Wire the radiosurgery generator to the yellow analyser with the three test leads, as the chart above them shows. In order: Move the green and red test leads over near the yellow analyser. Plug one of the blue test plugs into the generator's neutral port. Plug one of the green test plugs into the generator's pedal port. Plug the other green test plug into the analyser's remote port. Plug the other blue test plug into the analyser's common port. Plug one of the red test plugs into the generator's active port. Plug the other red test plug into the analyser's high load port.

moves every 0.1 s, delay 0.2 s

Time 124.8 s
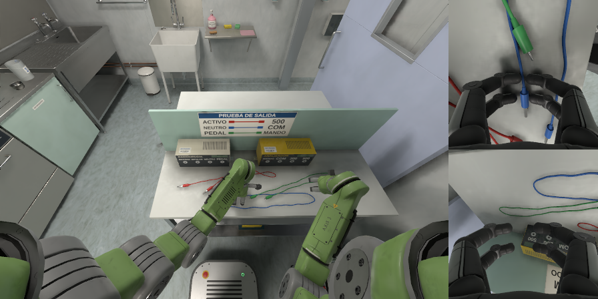C552 R606668331532582547405532509030t519477631i518523631m482523631r482477631e548646242 L518708334500600500485500401004t518510630i518490630m482482630r482518630e472645272 E500552

Lt500497500i500505500
hold
Lt500497500i500505500
Lt500497497i500507496m500507497r500493497
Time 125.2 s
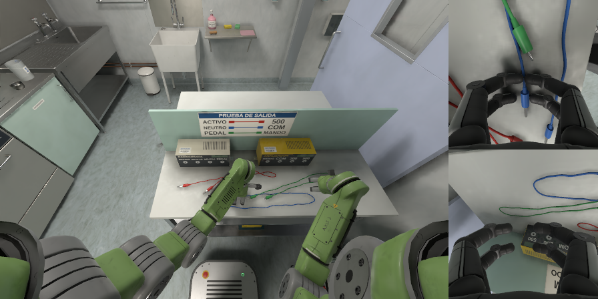C552 R606668331532582547405532509030t519477631i518523631m482523631r482477631e548646242 L518708334500600500485500401000t518509631i518492631m482482630r482519630e472645272 E500552

Lt500488490i500521484m500522487r500478487
Lt500479482i500531471m500532475r500468475
Lt500478481i500533468m500530475r500470476
Li500532470m500529477
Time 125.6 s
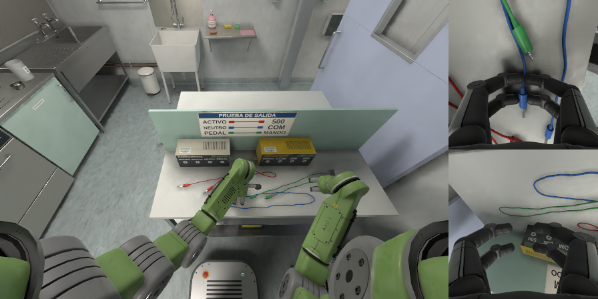C552 R606668331532582547405532509030t519477631i518523631m482523631r482477631e548646242 L518708334500600500485500401000t518507629i518494629m482488627r482512627e471645272 E500552

L499500498500500500500t501479484r500472478
Li500529473
hold
Lt501479482i500531470r500471478
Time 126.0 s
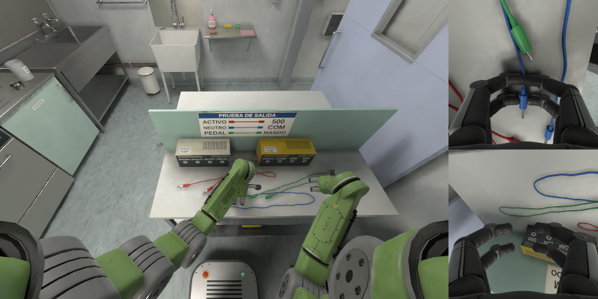C552 R606668331532582547405532509030t519477631i518523631m482523631r482477631e547646241 L518709334500600500485500401000t518506628i518496628m482489627r482512627e471645272 E500552

L498500499t501478481i500532469m500529477r500470477
L498492499
L499481500
L497471501500503500500t500477481m500530476
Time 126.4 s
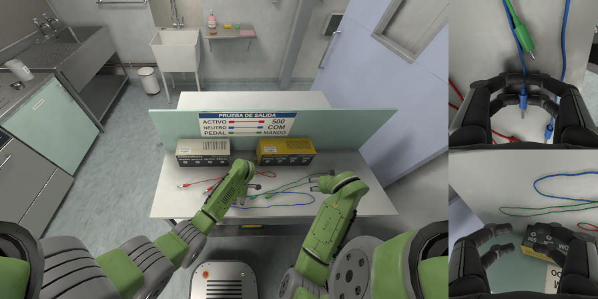C552 R606668331532582547405532509030t519477631i518523631m482523631r482477631e547646241 L518708334500600500485500401000t519507629i518495629m482489627r482512627e471645272 E500552

L492470501500508500500
L488478503500512500500i500532468
L485489504500516500500i500533467
L483496504500518500500t500477480m500530475r500470476
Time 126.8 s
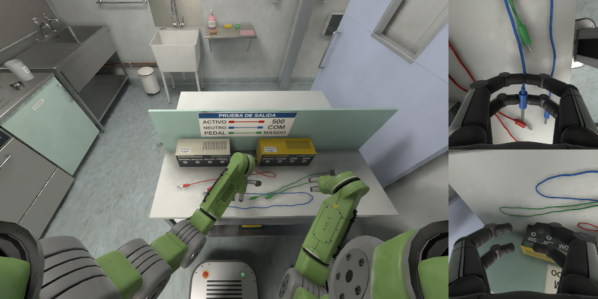C552 R606668331532582547405531509030t519477631i518523631m482523631r482477631e547646241 L516697334501600500477500403000t518507630i518495630m482489627r482512627e471645272 E500552

L483498505500518501500
L483498505500518501500
L483498505500518500500i500534466m500531475
L483498504500518500500t500476479r500469475
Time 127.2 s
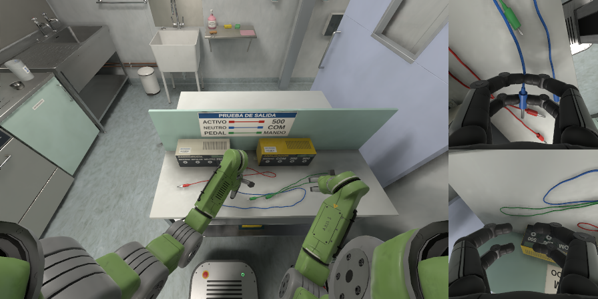C552 R606668331532582547405532509030t519477631i518523631m482523631r482477631e548646241 L508695337500600500450500413000t518506630i518495630m482489628r482512627e468645272 E500552

L483498504500519500500i500534465
L483498504500519500500m500531474
L483498505500518500500
L483498505500518501500
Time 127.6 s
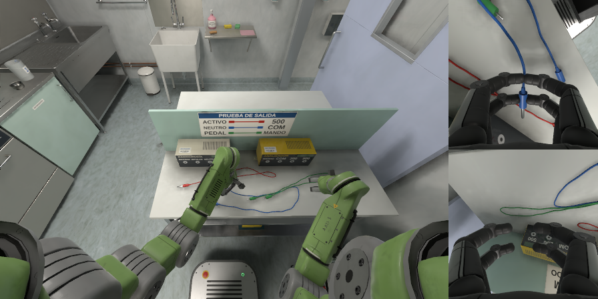C552 R606668331532582547405532509030t519477631i518523631m482523631r482477631e548646241 L501695339500600500428500431000t518506630i518495631m482489628r482511628e465645272 E500552

L483497505500518501500
L483497504500518500500
L483498504500518500500
L483498504500519500500
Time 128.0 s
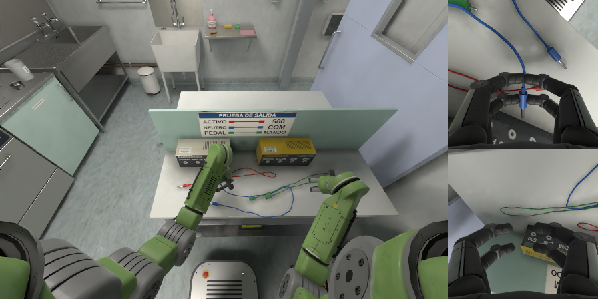C552 R606668331532582547405532509030t519477631i518523631m482523631r482477631e548646241 L495694342500600500414500450000t518506630i518495631m482489628r482512628e464645272 E500552

L483498504500519500500
L483498505500518500500
L483498505500518501500
L484502508500517501500
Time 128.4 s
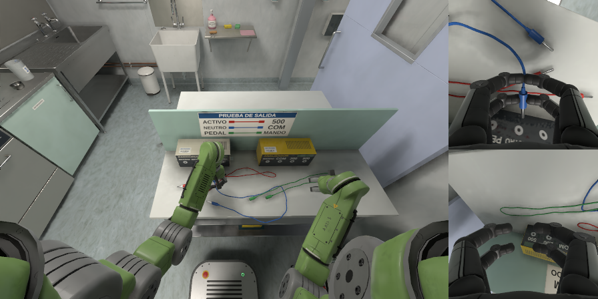C552 R606668331532582547405532509030t519477631i518523631m482523631r482477631e548646241 L488693344500600500403500475000t518506630i518495631m482489628r482512628e461644273 E500552

L487506513500515500500
L491509516501509500500
L496510515
L499508510
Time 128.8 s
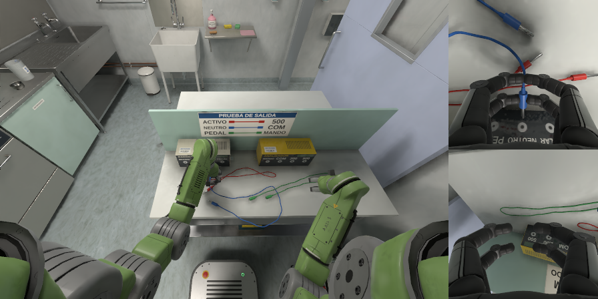C552 R606668331532582547405532509030t519477631i518523631m482523631r482477631e548646241 L482695349500600499400500499000t518506630i518495631m482489628r482512628e460643275 E500552

hold
hold
hold
hold
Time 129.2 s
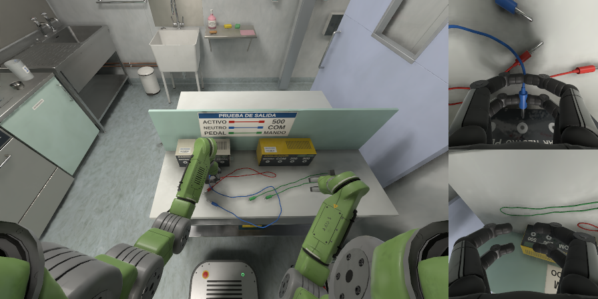C552 R606668331532582547405532508030t519477631i518523631m482523631r482477631e548646241 L481698352499600500400499500000t518506630i518495631m482489628r482512628e460642278 E500552

hold
hold
L500499500
hold
hold
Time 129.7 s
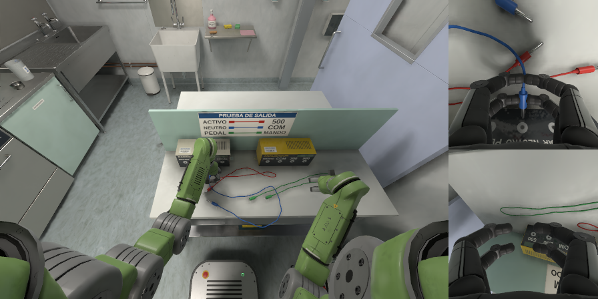C552 R606668331532582547405532509030t519477631i518523631m482523631r482477631e548646241 L482698352499600500400499500000t518506630i518495631m482489628r482512628e460642278 E500552

L499500505500501499500
L498500511499502499500
L498499513
L499499513500501500500
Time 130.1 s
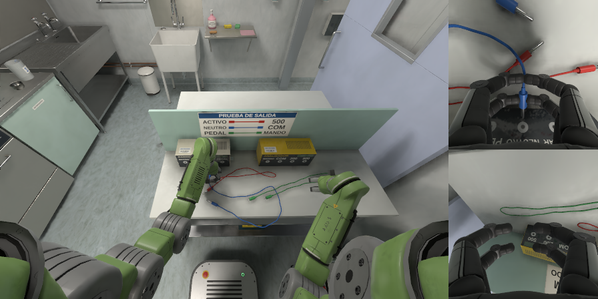C552 R606668331532582547405532509030t519477631i518523631m482523631r482477631e548646241 L482698353500600500400500500000t518506630i518495631m482489628r482512628e460642279 E500552

L499499511
L499499509
L499499508
L499499506
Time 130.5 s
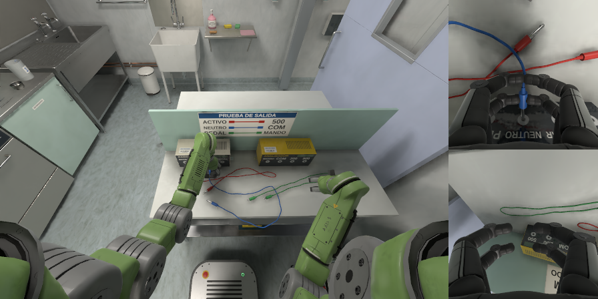C552 R606668331532582547405532508030t519477631i518523631m482523631r482477631e548646241 L481698359500600499400500502000t518506630i518495631m482489628r482511628e461639285 E500552

L500499504
hold
hold
hold
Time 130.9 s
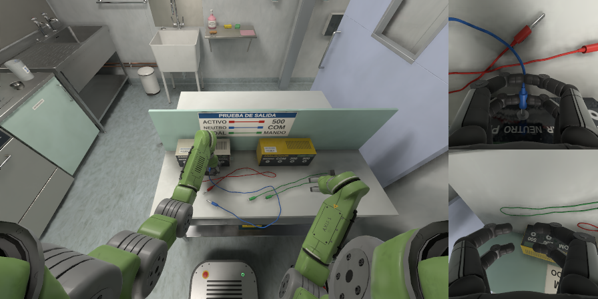C552 R606668331532582547405532509030t519477631i518523631m482523631r482477631e548646241 L481698362500600499400500502000t518506630i518495631m482489628r482512628e462638288 E500552

L499499504
L499499508
L500499511
R500500500 L500499512
L499498514
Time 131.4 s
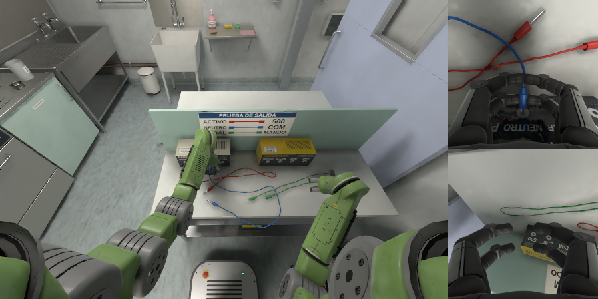C552 R606668331532582547405532509030t519477631i518523631m482523631r482477631e548646241 L481698364500600499400500502000t518506630i518495631m482489628r482512628e462637290 E500552

L499499515
L499499511
L499499505
L499499501
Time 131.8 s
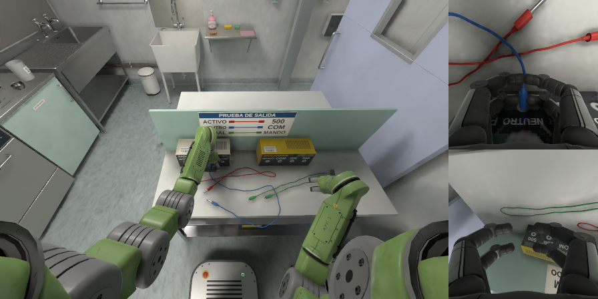C552 R606668332532582547405532509030t519477631i518523631m482523631r482477631e548646243 L481698369500600499400500502000t518506630i518495631m482489628r482512628e463634295 E500552

L499499497
L500499497
L500499497
hold
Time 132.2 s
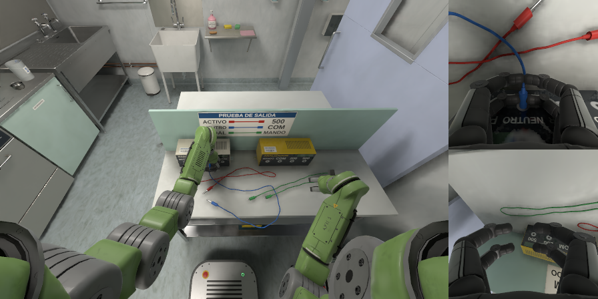C552 R606668331532582547405532509030t519477631i518523631m482523631r482477631e548646242 L481698368500600500400500502000t518506630i518495631m482489628r482512628e462635293 E500552

hold
L499500498
L499500499t500480483i500530472m500527479r500473480
Lt500495493i500511489m500512493r500488493
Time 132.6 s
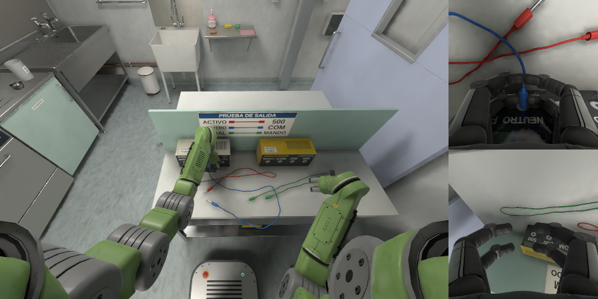C552 R606668331532582547405532508030t519477631i518523631m482523631r482477631e548646241 L481698367500600500400500502000t518506630i518495631m482489628r482512628e462635292 E500552

Lt500511499i500490498m500495501r500505501
Lt501514501i500484500m500490503r500510503
Lt501515502i500482501m500489503r500511503
Lt501508501i500488502m500490502
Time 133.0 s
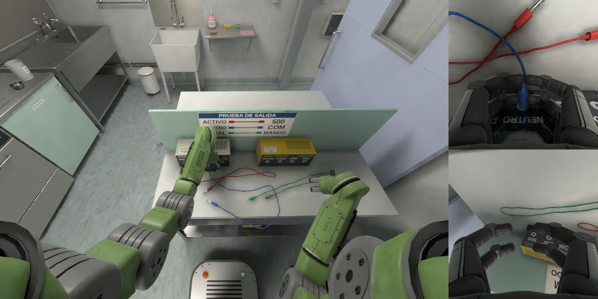C552 R606668331532582547405532509030t519477631i518523631m482523631r482477631e548646241 L481698367500600500400500502003t518511629i518492629m482487629r482514628e462635293 E500552

Lt500502500i500496500m500497500r500503500
Lt500497500i500502500m500502500r500498500
R496499499499497499500 L500493495t500501500i500499500m500500499r500500499
R492500500498494498500 L500484489m500499500r500501500
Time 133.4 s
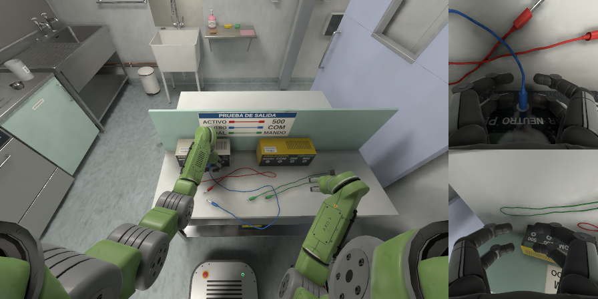C552 R606668331532582547405532509030t519477631i518523631m482523631r482477631e548646241 L481698367500600499400500502028t519522631i518478630m482478631r482522631e462635292 E500552

R486502502497489498500 L497475483
R481505503495485497500 L494469479502500500500
R479506503494483496500 L483471477506500501500
R479507504494483496500 L469478477510500501500
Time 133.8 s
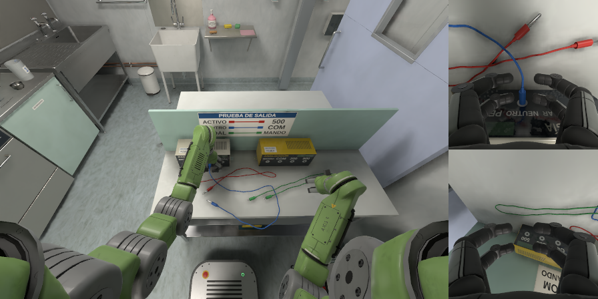C552 R601669332527584547407535492030t519477631i518523631m482523631r482477631e547645240 L480688361500600501400500502030t519523631i518477631m482477631r482523631e461637286 E500552

R478507504495482496500 L458484478513500502500
R477507504495482496500 L452489480516500503500
R477507504494482496500 L449491482517500503500
R479507503494483496500 L449492482516499503500
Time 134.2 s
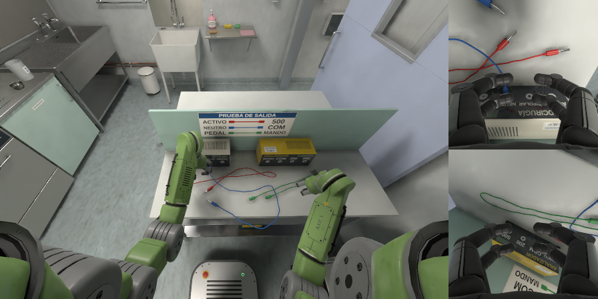C552 R593672334521586547413538468030t519477631i518523631m482523631r482477631e547645240 L467681354498598517400498502030t519523631i518477631m482477631r482523631e456643273 E500552

R479507503494483496500 L450491482514499504500
R478508502494482497500 L451491482512499505500
R479507501494482497500 L452491483510499505500
R479507500494482497500 L452492483508499506500
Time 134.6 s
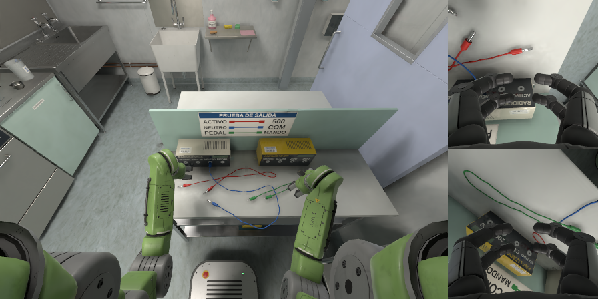C552 R583676336515589543427539444030t519477631i518523631m482523631r482477631e548645241 L445677347494592539400494500030t519523631i518477631m482477631r482523631e450648254 E500552

R478507500493482497500 L451491483506499507500
R478507499493483498500 L451491483504498507500
R478507498493483498500 L452491483502497508500
R478507497493482498500 L452491484500497508500
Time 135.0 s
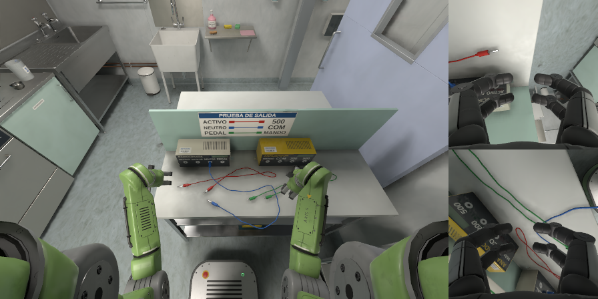C552 R573680336507593536450535421030t519477631i518523631m482523631r482477631e549644243 L421673340485586549401485497030t519523631i518477631m482477631r482523631e451649241 E500552

R478507496493482498500 L453491484499497508500
R478508495493483498500 L455491485499497508500
R477508494493483498500 L462493487499498507500
R477507494493482498500 L472494490500498506500
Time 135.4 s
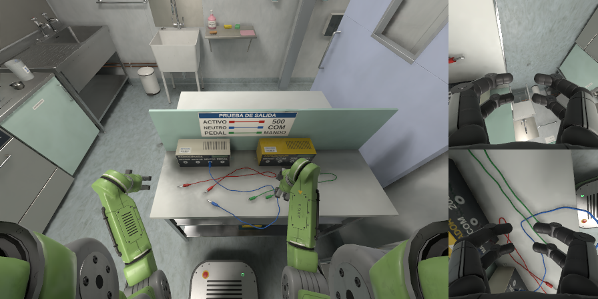C552 R563683335502596527473526407030t519477631i518523631m482523631r482477631e549643245 L401669333474584548404474494030t519523631i518477631m482477631r482523631e451649242 E500552

R478507494493482499500 L484496494
R478507493492483499500
R478507493492483499500
R478507494493483499500
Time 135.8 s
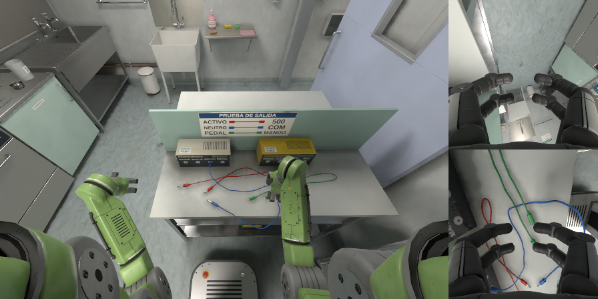C552 R554686333499598518496518402030t519477631i518523631m482523631r482477631e549642246 L393668331469582548405469492030t519523631i518477631m482477631r482523631e451649243 E500552

R478507494493483499500
R478507494493483499500
R482506494494486499500
R487504495496490499500
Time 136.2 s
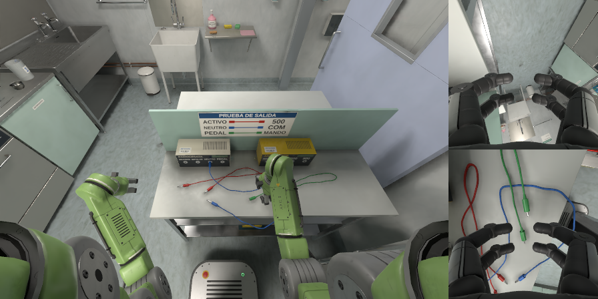C552 R543690330499600505525505403030t519477631i518523631m482523631r482477631e549640251 L393668331469582548405469492030t519523631i518477631m482477631r482523631e451649243 E500552

R493501497497494499500
R498500498499498500500
hold
hold
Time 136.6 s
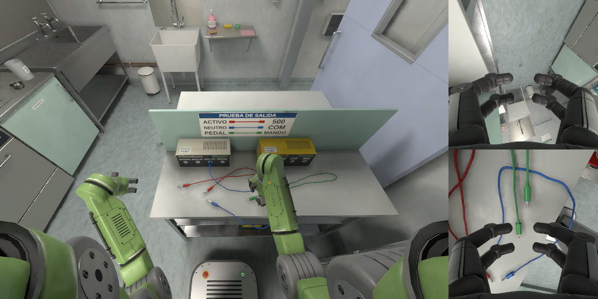C552 R539691328500600500535500406030t519477631i518523631m482523631r482477631e548640253 L393668331469582548405469492030t519523631i518477631m482477631r482523631e451649243 E500552

hold
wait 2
R501500500
hold
hold
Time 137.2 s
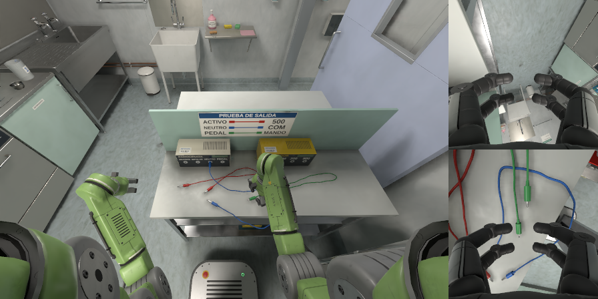C552 R540692329500600500535500406030t519477631i518523631m482523631r482477631e548640253 L393668331469582548405469492030t519523631i518477631m482477631r482523631e451649243 E500552

R501501500t500502500i500499500m500499500r500501500
R503509503500500499500t500503499i500496499m500497499r500503499
R505518506500499498500t500510496i500487494m500487494r500513494
R506524507501499498500t500502500i500496499m500496499r500503499
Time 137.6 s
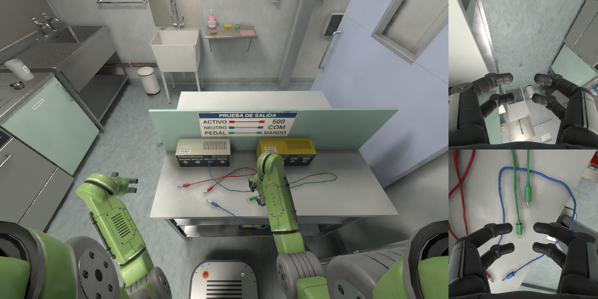C552 R540692329500600500535500406029t519478631i518523631m482522631r482478631e548640253 L393668331469582548405469492030t519523631i518477631m482477631r482523631e451649243 E500552

R505526505t500508496i500488494m500487494r500512494
R503522502501500499500t500496502i500505503m500505503r500495503
R501515500
R500508498
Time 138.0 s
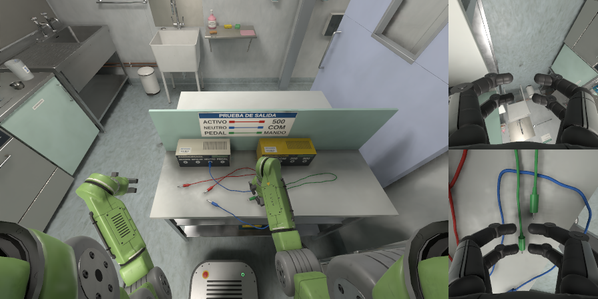C552 R542703332502600500536499407012t519485628i518513627m482512627r482487627e548642255 L393668331469582548405469492030t519523631i518477631m482477631r482523631e451649243 E500552

hold
hold
Rt500505500i500497500m500497500r500502500
Rt500507500i500495500m500495500r500504500
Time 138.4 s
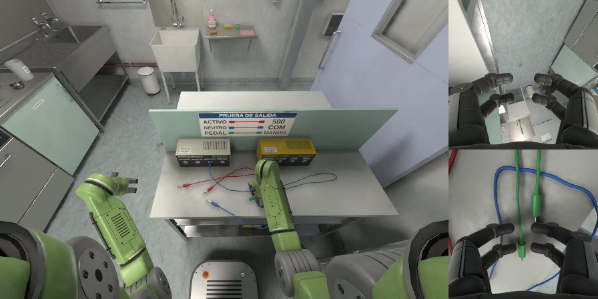C552 R542706332503600501536500407024t519480630i518519630m482519630r482481630e548643255 L393668331469582548405469492030t519523631i518477631m482477631r482523631e451649243 E500552

Rt500506500
Ri500495500m500495500r500504500
R500500499t500502500i500495500m500495500r500504500
Rt500502500i500495500m500495500r500504500
